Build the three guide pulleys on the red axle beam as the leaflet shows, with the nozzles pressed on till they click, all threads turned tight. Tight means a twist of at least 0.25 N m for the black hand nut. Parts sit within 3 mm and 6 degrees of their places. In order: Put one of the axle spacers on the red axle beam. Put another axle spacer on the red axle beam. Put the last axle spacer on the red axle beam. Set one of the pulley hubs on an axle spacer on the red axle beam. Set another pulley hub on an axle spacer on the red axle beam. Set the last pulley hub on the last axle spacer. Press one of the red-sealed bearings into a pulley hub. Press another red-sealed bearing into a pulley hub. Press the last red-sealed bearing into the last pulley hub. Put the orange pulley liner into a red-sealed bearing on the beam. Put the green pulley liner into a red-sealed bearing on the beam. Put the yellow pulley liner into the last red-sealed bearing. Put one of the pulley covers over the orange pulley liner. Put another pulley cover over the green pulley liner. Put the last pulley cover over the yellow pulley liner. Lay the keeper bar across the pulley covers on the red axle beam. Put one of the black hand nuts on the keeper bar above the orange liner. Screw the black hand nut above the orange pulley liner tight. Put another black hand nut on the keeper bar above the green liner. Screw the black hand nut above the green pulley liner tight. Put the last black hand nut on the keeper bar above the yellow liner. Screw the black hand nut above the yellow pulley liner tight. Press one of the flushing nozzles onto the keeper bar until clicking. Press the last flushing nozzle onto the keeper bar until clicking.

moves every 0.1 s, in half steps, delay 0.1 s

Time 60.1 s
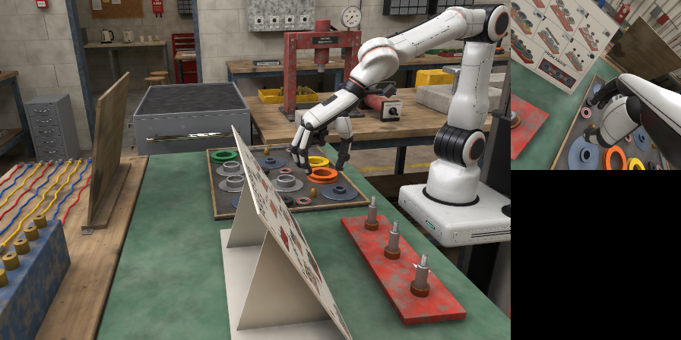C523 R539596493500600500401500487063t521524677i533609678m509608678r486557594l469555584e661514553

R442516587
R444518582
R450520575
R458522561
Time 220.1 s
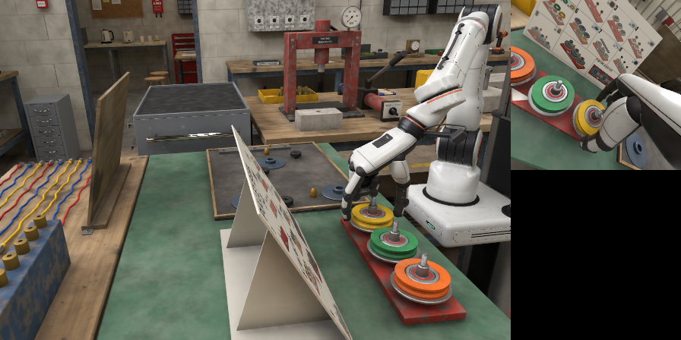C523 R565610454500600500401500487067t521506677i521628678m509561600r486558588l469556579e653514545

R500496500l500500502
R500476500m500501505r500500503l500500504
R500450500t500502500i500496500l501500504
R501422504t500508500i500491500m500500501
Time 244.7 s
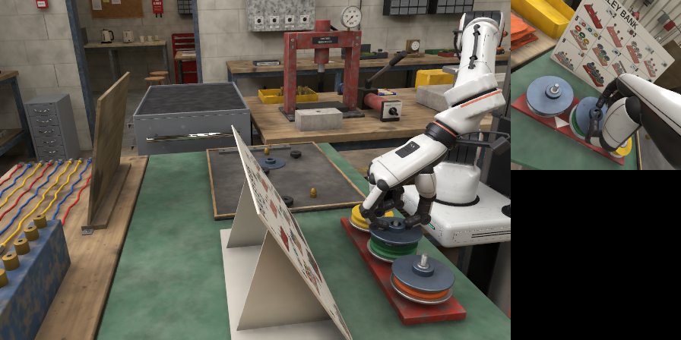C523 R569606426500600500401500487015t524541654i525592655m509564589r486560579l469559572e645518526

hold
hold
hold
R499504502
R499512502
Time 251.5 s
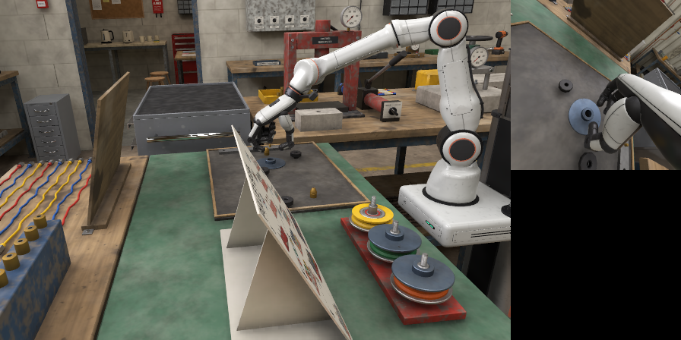C523 R509613571500600500401500487026t523533654i524600656m509562605r486557593l469555585e636517555

hold
hold
R498512491
R492526485
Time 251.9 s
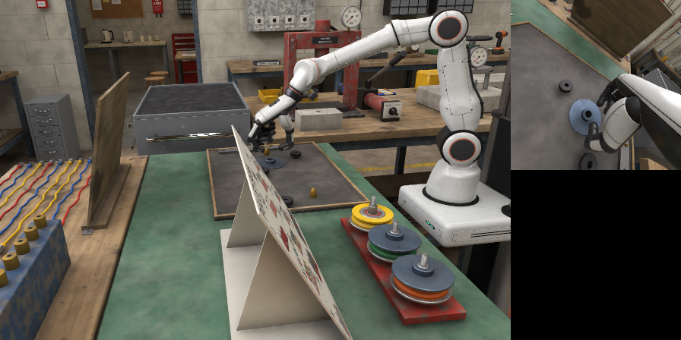C523 R509613571500600500401500487026t523533654i524600656m509562605r486557593l469555585e636517555

R493536488
R497536495t501503500i500498500
R502528499i500499500
R502518501t501506499i501496499m500500497r500500498l501500498
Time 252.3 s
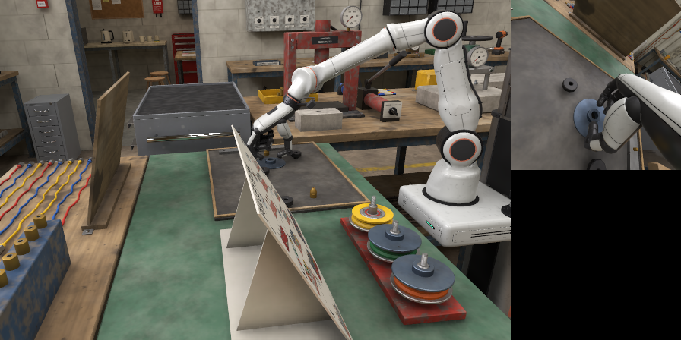C523 R507621569501600500401501487025t523534654i524600656m509562605r486557593l469555585e632518556

R502508501t500500501i500499500m500500501r500499500l501500500
Rt500503499i500496499m500500499r500500499l500500499
Rt500506499i500494499m500500496r500500496l500500497
Rt501510497i501491498l501501496
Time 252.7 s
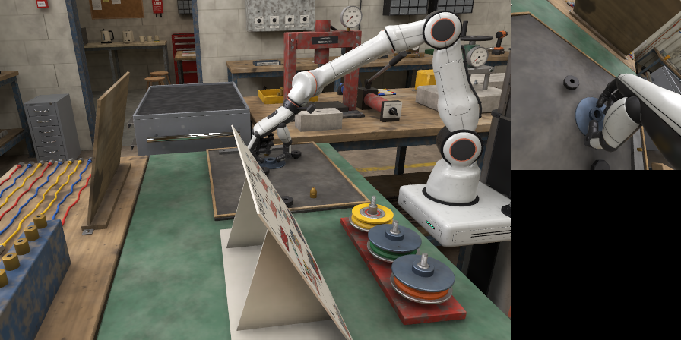C523 R507623569500600500401500487020t524537654i524597655m509562605r486557593l470555584e632518556

Rm500500495r500500496l501501496
Rt501508498i501493499m500500496r500500496l501501496
Rt501508498i501493498m500500496r500501496
Rt501509498i501492498m500500496r500501496l500501497
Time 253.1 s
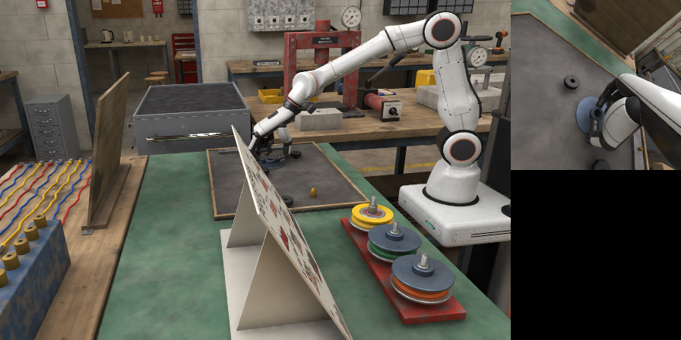C523 R508623569500600500401500487015t524541654i525593655m509562598r486557587l470557579e632518556

Rt501509497m500500496r499501496l500501497
Ri501491498m500500496r499501496l500501497
R500498500m500501496l500501497
R502480501
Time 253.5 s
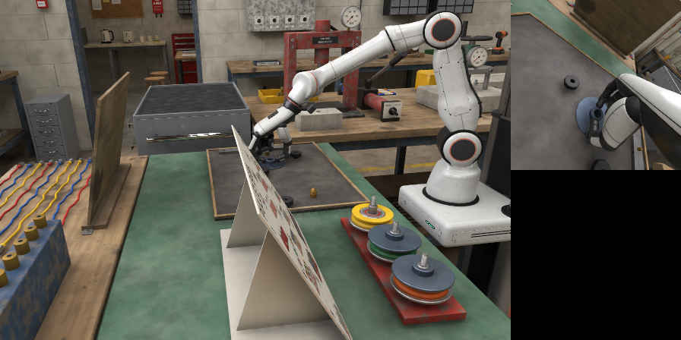C523 R508623569500600500401500487014t524541654i524592655m509562593r486558582l469558575e632518556

R503458497m500502498r500502498l500501498
R509434482
R521426462
R535440437
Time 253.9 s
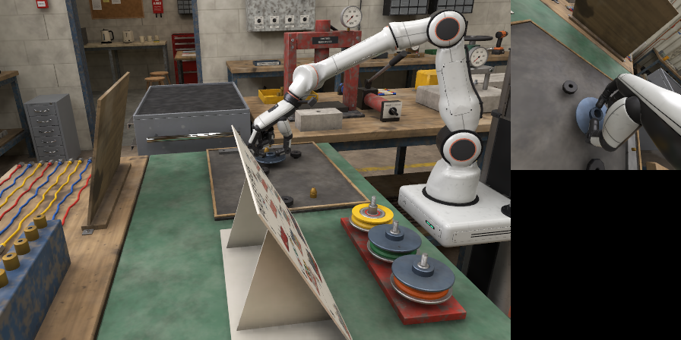C523 R508615567500600500401500487015t524542654i524592656m509564590r486560580l469559572e635517555

R545462415
R550478406500500500500
R553482403
R552484405
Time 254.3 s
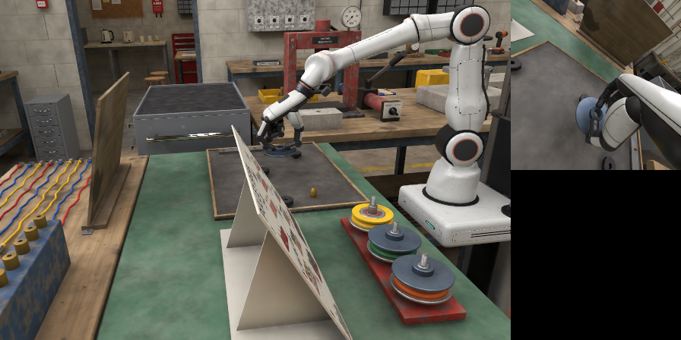C523 R517606550499600500401499488015t524542654i524592656m509564590r486560579l469559572e649514551

R550486404
R550486406
R551486402
R550484404501500498500
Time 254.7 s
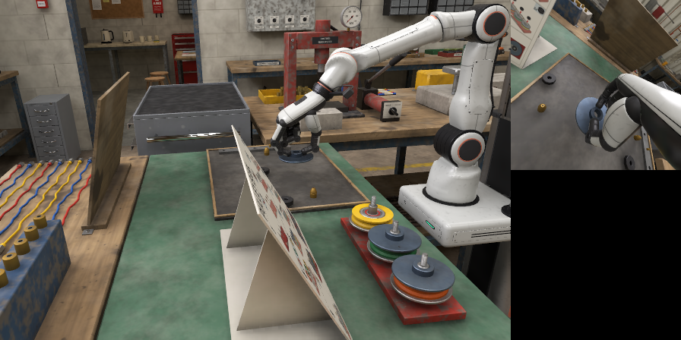C523 R528603529499600500401499488015t524542654i524592656m509564590r486560579l469559572e660514551

R550484404
R548482404
R550482404498498499500i502491496m500500499r499501500
R550482404
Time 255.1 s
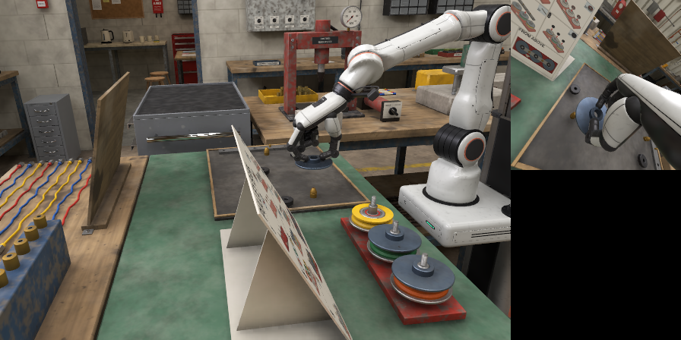C523 R539600508499600501401499488015t524542654i524592656m509564590r486560579l469559572e665515554

R550484404
R548484404
R547486409
R542486416
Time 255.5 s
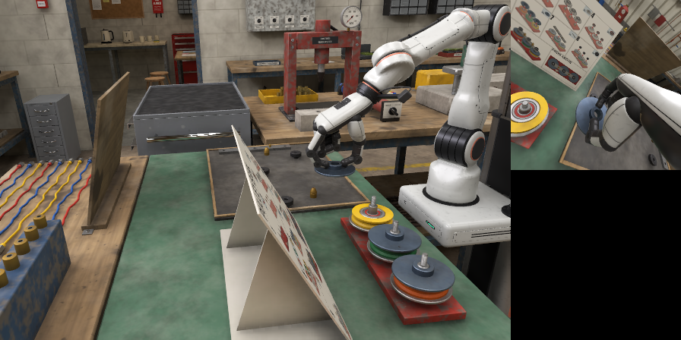C523 R549596486499600501401499488015t524542654i525592656m509564589r485561580l469559572e664515556

R538488424
R534490433
R532494440
R527498449
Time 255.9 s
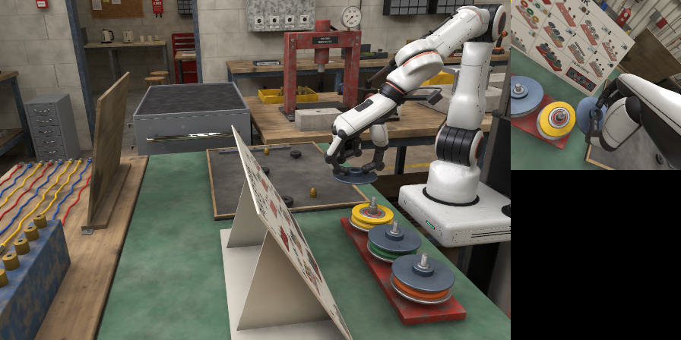C523 R558594469499600501401499488015t524542654i525592656m509564589r485561580l469559572e659514553

R522500458
R518502468
R516506473
R512508479
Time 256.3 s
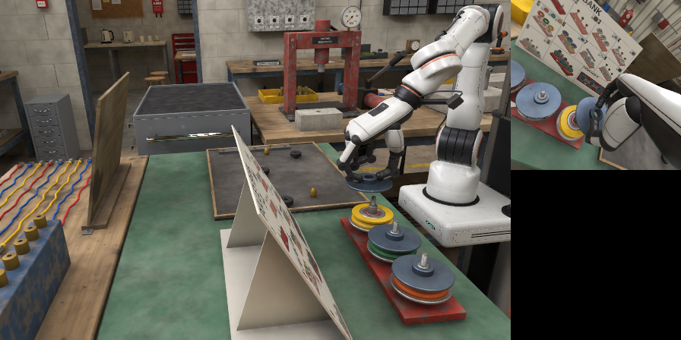C523 R563594459500600501401500487015t524542654i525592656m509564589r485561580l469559572e656514550

R508510486
R504508493
R503508497
R502506499
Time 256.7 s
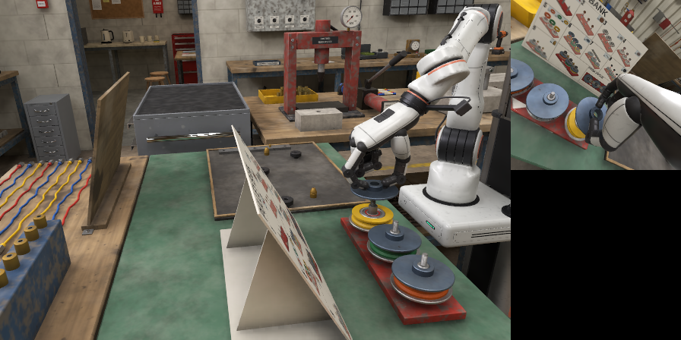C523 R565597455500600500401500487015t524542654i525592656m509564589r485561580l469559572e655514548

R502506501
hold
hold
hold
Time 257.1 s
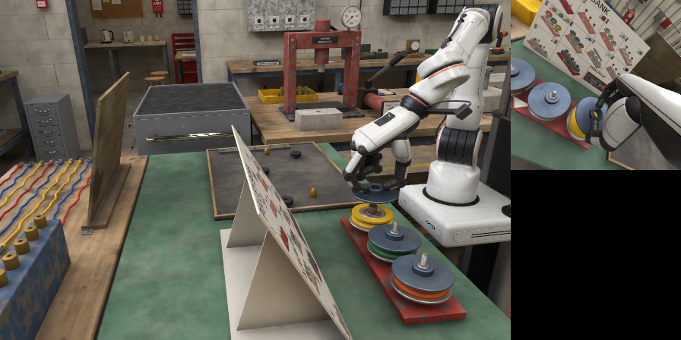C523 R565598454500600500401500487015t524542654i525592656m509564589r485561580l469559572e654514548

hold
hold
R499498504
Rt501508498i502490495
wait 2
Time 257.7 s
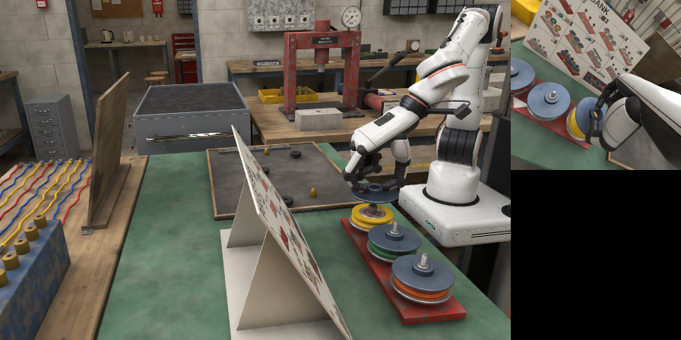C523 R565598454500600500401500487015t524541654i525592656m509564589r485561580l469559572e654514548

hold
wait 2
R501514504
R500530506
R500534506
